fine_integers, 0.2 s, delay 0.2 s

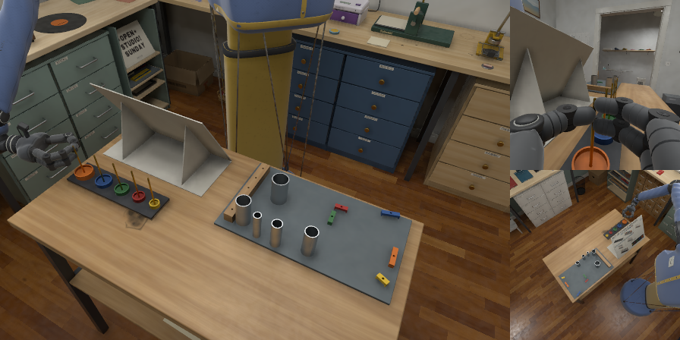R 368 -758 116, 41 91 0, 91 -41 0, 0, tips 0 -11 159, 15 8 160, -15 8 161. Base. Camera 1317 -474 853, -68 22 -70, 28 96 3
36770,-75792,11622,-15140,-9756,-15181,0,0,-1080,15893,1517,829,16035,-1517,821,16057,0,0,0

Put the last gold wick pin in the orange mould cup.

36643,-75892,11242,-15155,-9761,-15167,177,0,-1407,15916,1517,1125,16062,-1517,1115,16072,2,-4,0
